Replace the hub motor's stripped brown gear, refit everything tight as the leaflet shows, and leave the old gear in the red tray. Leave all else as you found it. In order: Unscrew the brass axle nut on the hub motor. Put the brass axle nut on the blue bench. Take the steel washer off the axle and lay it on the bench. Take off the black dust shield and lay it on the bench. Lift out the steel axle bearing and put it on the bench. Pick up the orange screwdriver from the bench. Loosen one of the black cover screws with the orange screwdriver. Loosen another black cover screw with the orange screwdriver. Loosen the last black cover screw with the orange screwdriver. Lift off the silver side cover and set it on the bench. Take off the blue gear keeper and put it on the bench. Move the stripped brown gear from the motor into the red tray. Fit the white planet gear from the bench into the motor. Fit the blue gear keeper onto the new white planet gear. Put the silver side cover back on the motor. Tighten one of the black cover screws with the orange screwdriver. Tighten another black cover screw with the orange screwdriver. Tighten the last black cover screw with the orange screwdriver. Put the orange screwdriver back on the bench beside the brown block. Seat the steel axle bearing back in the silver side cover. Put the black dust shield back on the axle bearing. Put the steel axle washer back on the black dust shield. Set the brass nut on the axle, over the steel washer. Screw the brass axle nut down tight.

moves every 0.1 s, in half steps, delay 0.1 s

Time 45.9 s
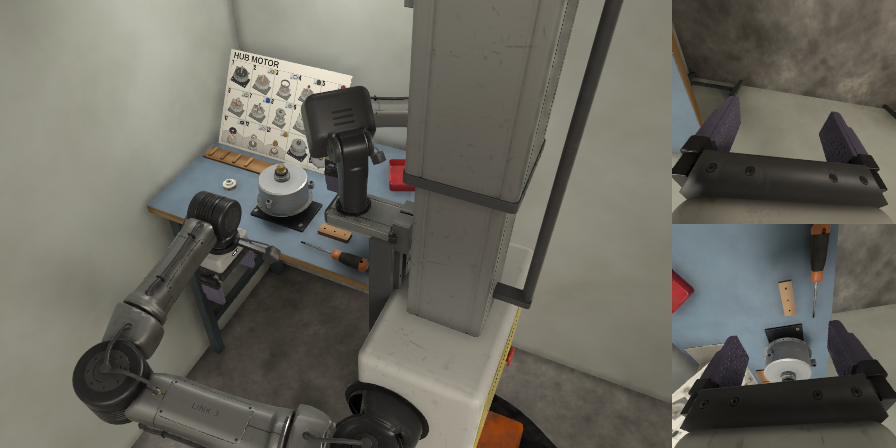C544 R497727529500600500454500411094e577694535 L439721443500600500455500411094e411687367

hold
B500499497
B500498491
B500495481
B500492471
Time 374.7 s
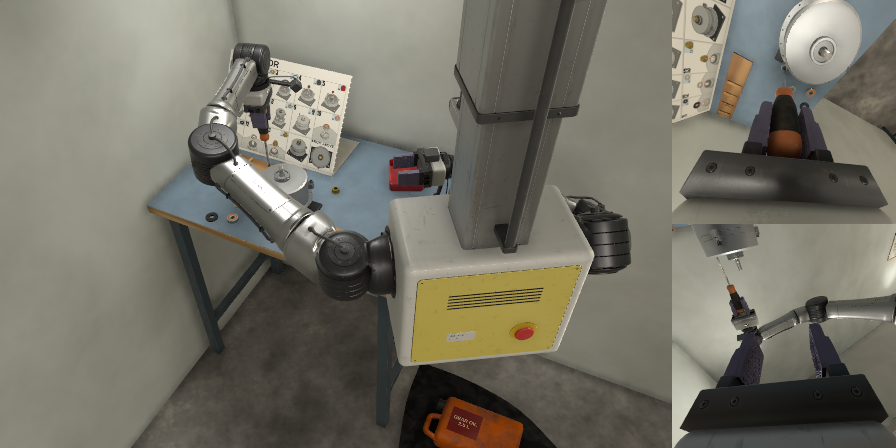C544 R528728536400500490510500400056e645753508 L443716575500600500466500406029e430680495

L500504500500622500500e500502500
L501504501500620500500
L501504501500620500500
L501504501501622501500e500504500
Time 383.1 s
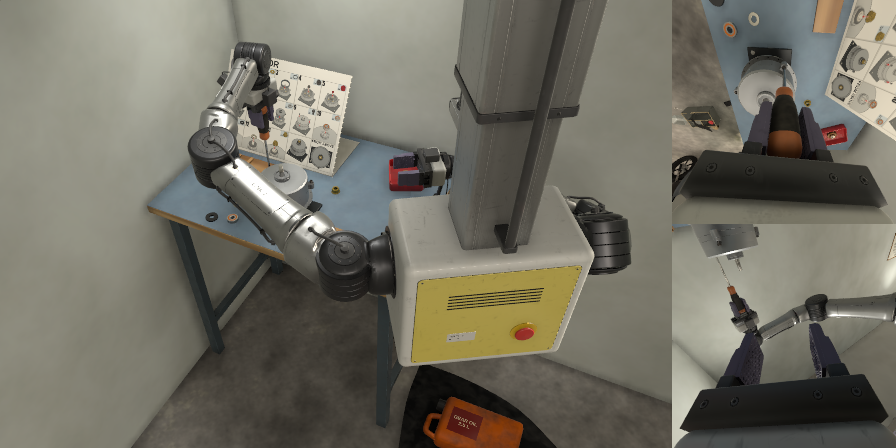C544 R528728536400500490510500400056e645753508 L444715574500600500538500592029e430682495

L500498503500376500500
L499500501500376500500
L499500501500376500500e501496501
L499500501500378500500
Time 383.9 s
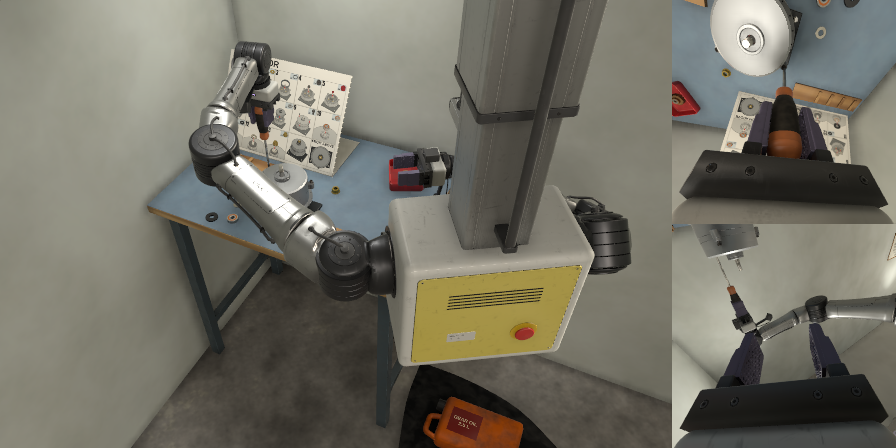C544 R528728536400500490510500400056e645753508 L443715575500600500400500505029e431681495

L499500499500376500500
L497500500500376500500e501494501
L497498500500376500500
L500498500501378499500
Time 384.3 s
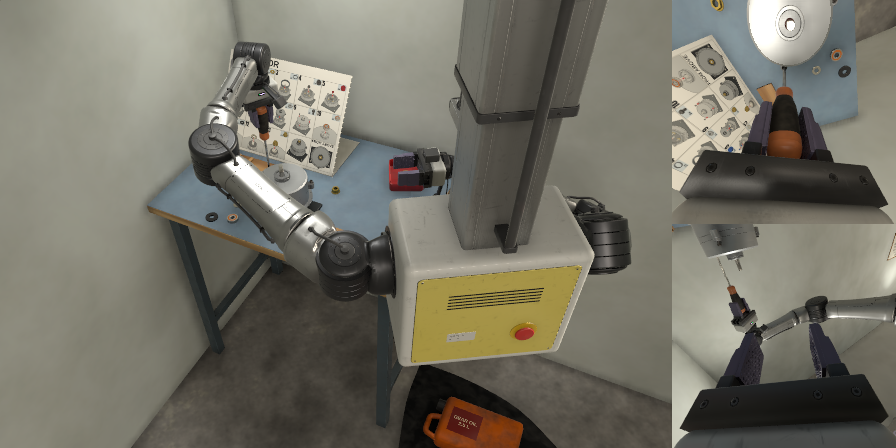C544 R528728536400500490510500400056e645753508 L443715575500600500426500433029e431680495

L499500499500380500500e498496496
L500500497500398500500
L500500500500422500500
L500508500500456500500
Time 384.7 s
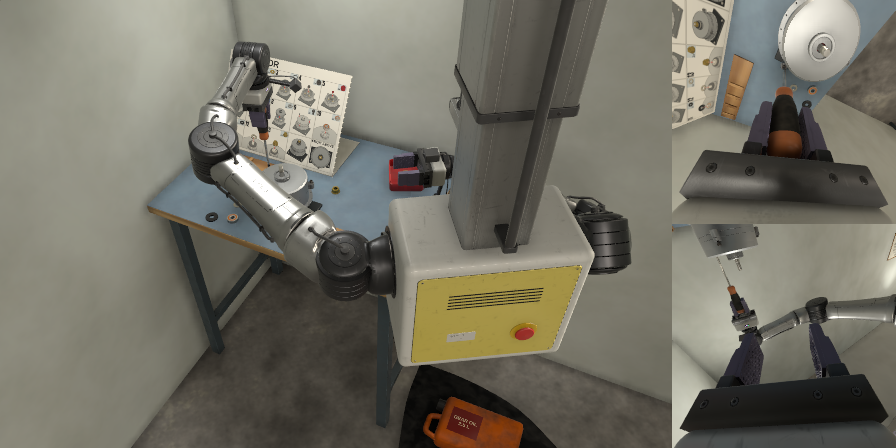C544 R528728536400500490510500400056e645753508 L443715575500600500495500400029e430679495

L500512500500490500500
L500510500500544500500
L500506500500592500500e500500500
L501504501500618500500
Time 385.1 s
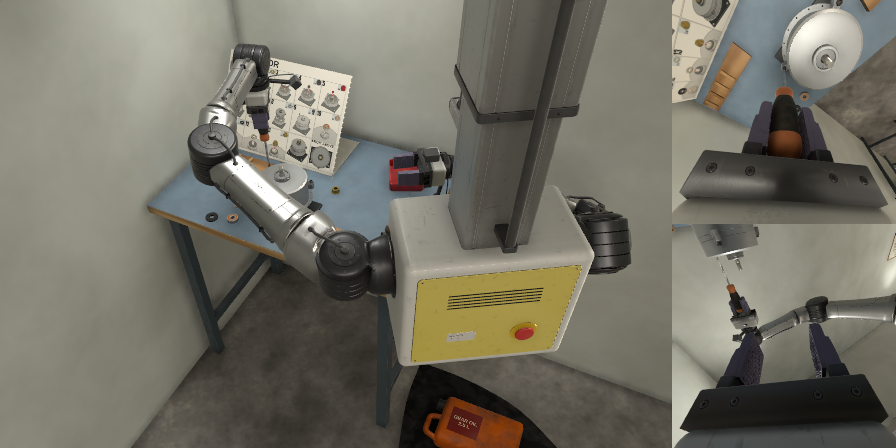C544 R528728536400500490510500400056e645753508 L443716575500600500487500401029e430680495

L501504501500622500500
L501504501500622500500
L500504500500620500500e500500500
L500504500500620500500
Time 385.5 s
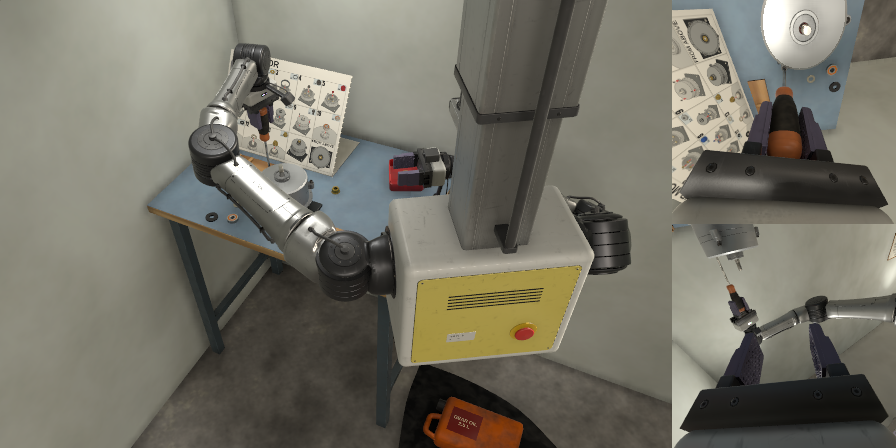C544 R528728536400500490510500400056e645753508 L443716575500600500416500446029e431681495

L503504500500622500500
L503504500501622501500
L501504499501622501500e497502497
L500504500500622500500
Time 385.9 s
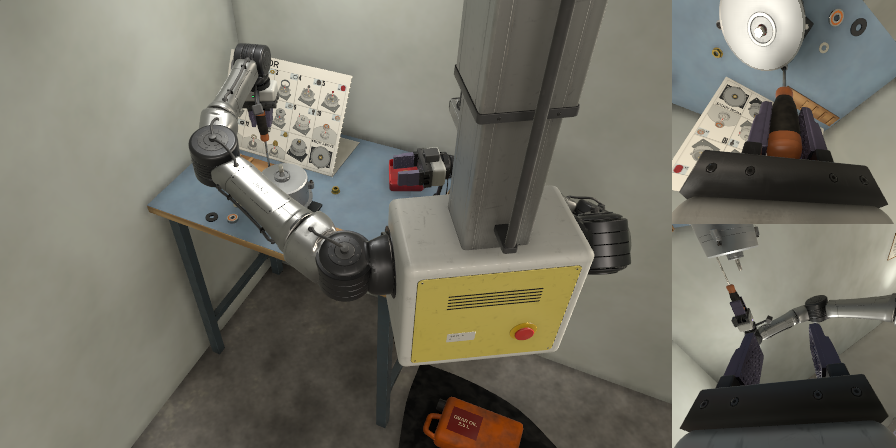C544 R528728536400500490510500400056e645753508 L444716575500600500404500529029e430682495

L500504500500622500500
L501504499501620501500e497504497
L501504499501620501500
L501504499501622501500
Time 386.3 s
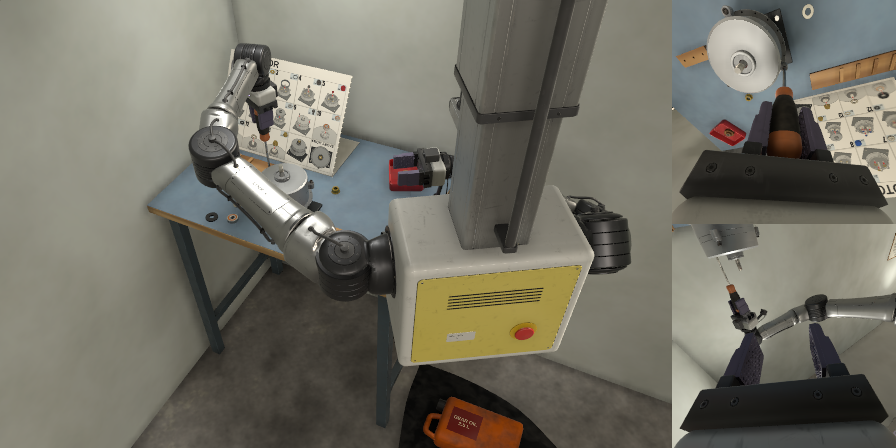C544 R528728536400500490510500400056e645753508 L444716575500600500460500592029e430682495

L499504499501622501500e497504500
L499504499500620500500
L499504499500620500500e499502499
L499504499501620501500
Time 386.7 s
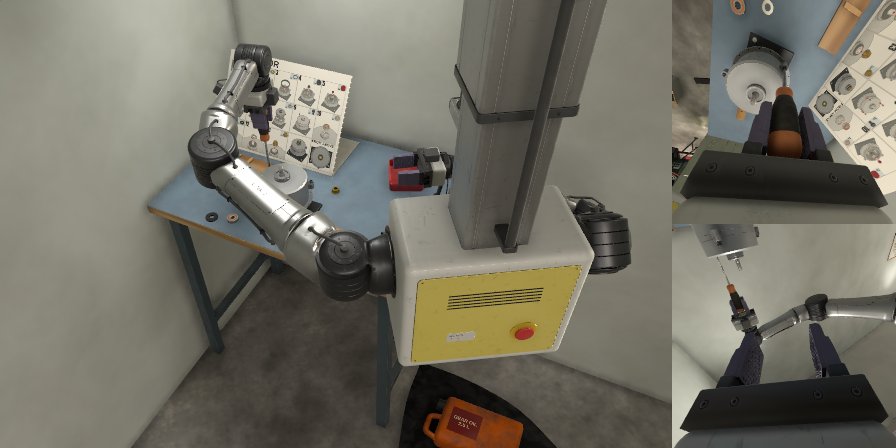C544 R528728536400500490510500400056e645753508 L444716574500600499544500590029e430683495

L499504499503620500500
L499504499500620500500e499500499
L499504501500614500500
L500504500500574500500
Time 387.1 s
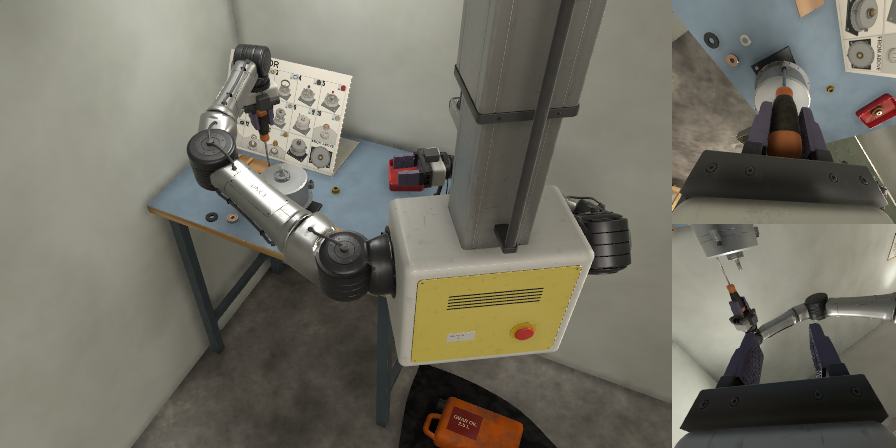C544 R528728536400500490510500400056e645753508 L443716574500600500597500525029e430683495

hold
hold
hold
L500498500500498500500
L500492500500488500500
